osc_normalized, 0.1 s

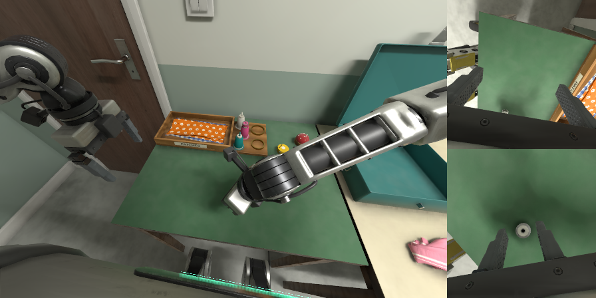R 294 17 827, 19 34 -92, 87 -49 1, 43. L 301 287 950, 0 -10 -99, 100 1 0, 110. Base. Head 9 50. Camera 116 12 1241, 64 10 -76, 15 -99 0

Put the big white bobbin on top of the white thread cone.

[0.002, 0.004, -0.057, 0.000, 0.000, 0.000, 0.22, 0.000, 0.000, 0.000, 0.000, 0.000, 0.000, -1.00, 0.000, 0.000, 0.000, 0.000, 0.000]
